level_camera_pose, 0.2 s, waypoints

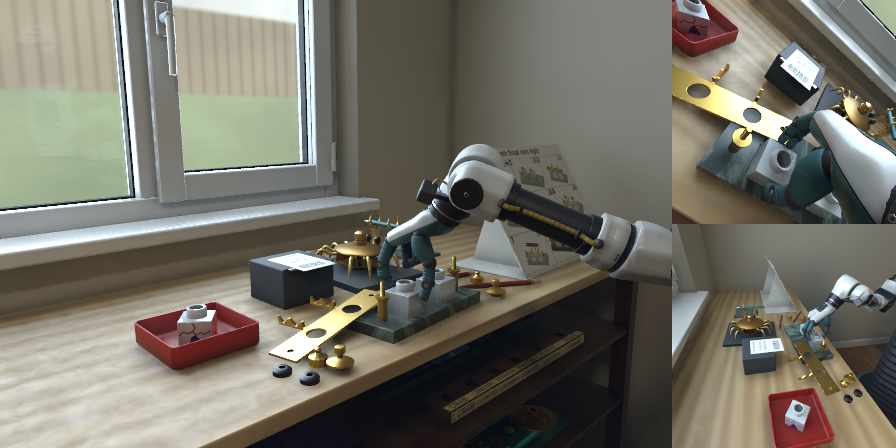R 110 258 837, -5 100 -3, -73 -2 68, 55, tips 15 12 124, 23 81 125, 7 82 126, -10 43 56, -22 41 51. Base. Camera 317, 0 18 98, 100 2 0
R527565459495600497427498568055t500500500i500500500m500500500r500500500l500500500 B500500500

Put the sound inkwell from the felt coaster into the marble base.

R527565459495600497427498568063t500495500i500505500m499504500r500499505l500499504
